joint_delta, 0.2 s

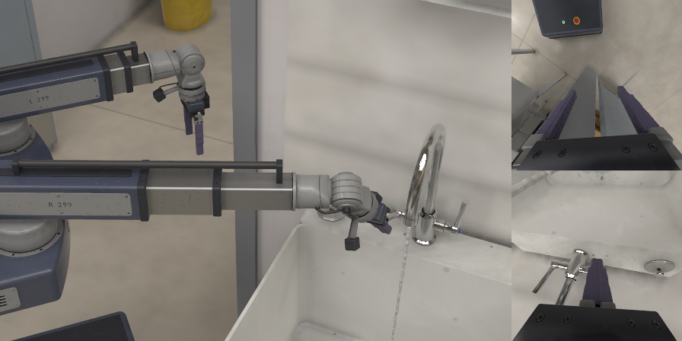R joints 21 120 120 28 -64 -68, 781 -347 378, 56 24 -79, -59 79 -18, 0. L joints 0 29 29 0 -90 0, 509 169 329, 0 0 -100, 0 100 0, 80. Torso joints 628. Camera 41 -1521 1631, 27 73 -63, 94 -35 0

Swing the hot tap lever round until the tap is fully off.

R510497497587522470500
